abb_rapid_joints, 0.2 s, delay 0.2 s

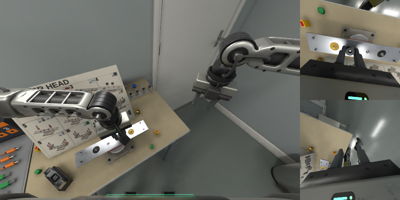R joints 98 56 -95 124 -86 89 92, 361 -200 1052, 0 0 -100, -42 -91 0, 42. L joints 73 44 -95 132 -111 86 -63, 287 127 937, 0 0 -100, -45 89 0, 25. Torso joints 489. Base. Head 0 49. Camera 118 0 1359, 66 0 -75, 0 -100 0
T_ROB_R: MoveAbsJ [97.6,56.0,-94.8,123.6,-85.6,89.0,92.4], vmax, fine, tool0;
T_ROB_R: g_MoveTo 42.1;
T_ROB_L: MoveAbsJ [72.7,43.6,-95.2,132.4,-110.9,86.3,-63.2], vmax, fine, tool0;
T_ROB_L: g_MoveTo 24.9;
Set_torso [488.7];
Set_base [0.0,0.0,0.0];
Set_head [0.0,48.8];

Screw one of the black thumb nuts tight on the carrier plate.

T_ROB_L: MoveAbsJ [76.7,43.3,-99.3,132.6,-109.6,83.4,-108.6], vmax, fine, tool0;
T_ROB_L: g_MoveTo 0.0;
Set_head [0.0,48.7];
